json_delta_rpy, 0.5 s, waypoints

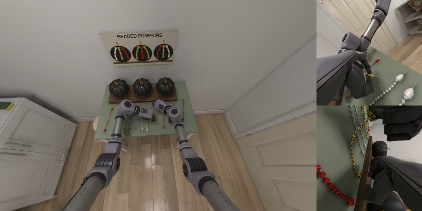R 676 -4 857, 79 1 -62, 14 97 19, 11, tips 16 28 109, 23 65 109, 5 44 75, -11 40 66, -27 38 60. L 524 52 864, 2 -26 -97, 10 96 -26, 1, tips 14 -34 108, 22 -55 109, 5 -45 63, -12 -42 56, -28 -40 51. Base. Head 0 60. Camera 227 0 1592, 50 0 -87, 0 -100 0

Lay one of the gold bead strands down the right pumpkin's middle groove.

{"right": {"position": {"x": -7.7, "y": 12.1, "z": -14.4}, "rotation": {"roll": -0.9, "pitch": 7.1, "yaw": 2.2}, "grip": 0.12, "thumb": {"thumb_x": -0.1, "thumb_y": 0.1, "thumb_z": 0.0}, "index": {"index_x": 0.0, "index_y": 0.6, "index_z": 0.2}, "middle": {"middle_x": 0.0, "middle_y": 0.0, "middle_z": 0.1}, "ring": {"ring_x": 0.1, "ring_y": 0.0, "ring_z": -0.1}, "little": {"little_x": 0.4, "little_y": -0.7, "little_z": 0.9}}, "left": {"position": {"x": 1.4, "y": -20.8, "z": 4.9}, "rotation": {"roll": -4.1, "pitch": -17.8, "yaw": -7.7}, "grip": 0.00, "thumb": {"thumb_x": 1.8, "thumb_y": -6.7, "thumb_z": -2.6}, "index": {"index_x": -1.0, "index_y": 5.4, "index_z": -3.2}, "middle": {"middle_x": 0.0, "middle_y": -0.1, "middle_z": 0.0}, "ring": {"ring_x": 0.0, "ring_y": -1.0, "ring_z": 0.0}, "little": {"little_x": 0.0, "little_y": -1.0, "little_z": 0.0}}}
